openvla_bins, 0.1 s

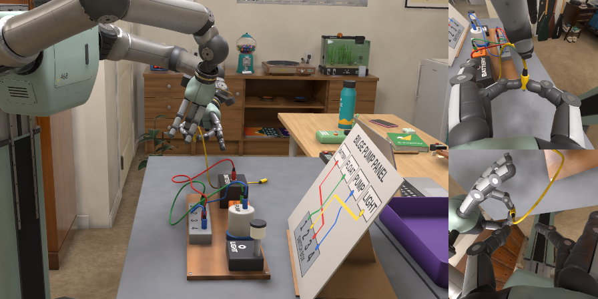R -90 -77 1475, -27 75 60, -29 53 -79, 39, tips 0 -30 145, 23 102 129, 0 28 147, -23 101 131. L -85 -31 1527, -26 64 -72, -96 -9 27, 5, tips 0 14 128, 23 -80 145, 0 -9 130, -23 -82 144. Base. Camera 551, 3 -96 -28

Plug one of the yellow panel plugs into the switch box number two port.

127 129 131 128 127 127 80 128 128 128 128 128 128 128 128 128 128 128 128 124 128 125 125 128 130 0 128 128 128 128 128 128 128 128 128 128 128 128 128 128 128
